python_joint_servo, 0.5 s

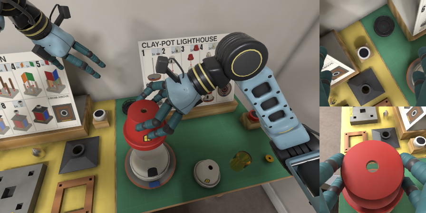R joints 52 27 -34 125 91 -88 78, 355 24 1057, -5 76 -64, 100 7 0, 66, tips 19 -42 131, 19 40 131, -19 46 131, -19 -46 131. L joints 80 50 -47 103 -101 103 -66, 532 228 1083, 39 -15 -91, -36 -93 0, 112, tips 19 66 131, 19 -66 131, -19 -66 131, -19 66 131. Torso joints 632. Base. Camera 133 -2 1331, 67 -2 -74, -3 -100 0
right.servo_j([0.915, 0.476, -0.599, 2.188, 1.584, -1.527, 1.354])
right.gripper.move(0.066)
right.move_thumb(0.019, -0.042, 0.131)
right.move_index(0.019, 0.040, 0.131)
right.move_middle(-0.019, 0.046, 0.131)
right.move_ring(-0.019, -0.046, 0.131)
left.servo_j([1.397, 0.873, -0.822, 1.789, -1.769, 1.802, -1.148])
left.gripper.move(0.112)
left.move_thumb(0.019, 0.066, 0.131)
left.move_index(0.019, -0.066, 0.131)
left.move_middle(-0.019, -0.066, 0.131)
left.move_ring(-0.019, 0.066, 0.131)
torso.move(0.632)
base.move(0.000, 0.000, 0.000)

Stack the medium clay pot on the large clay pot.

right.servo_j([0.883, 0.492, -0.604, 2.197, 1.573, -1.515, 1.331])
right.gripper.move(0.051)
right.move_thumb(0.019, -0.017, 0.127)
right.move_index(0.019, 0.001, 0.121)
right.move_middle(-0.019, 0.001, 0.121)
right.move_ring(-0.019, -0.001, 0.121)
left.move_thumb(0.019, 0.065, 0.131)
left.move_middle(-0.019, -0.067, 0.131)
